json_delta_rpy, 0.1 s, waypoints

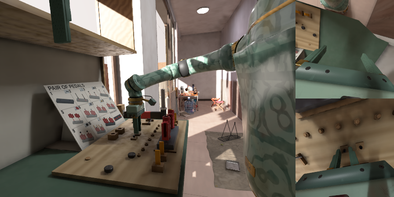R 523 -278 841, 0 0 -100, 3 100 0, 24. L 460 268 1141, 0 0 -100, 0 100 0, 110. Base. Camera 299 397 1078, 24 -96 -13, -97 -24 -5

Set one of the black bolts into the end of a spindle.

{"right": {"position": {"x": -0.1, "y": 0.4, "z": 0.4}, "rotation": {"roll": 0.1, "pitch": 0.2, "yaw": -0.1}, "grip": 0.07}, "left": {"position": {"x": 0.2, "y": -0.4, "z": 0.5}}, "base": {"forward": 0.1, "left": -0.1, "turn_left": 0.0}}
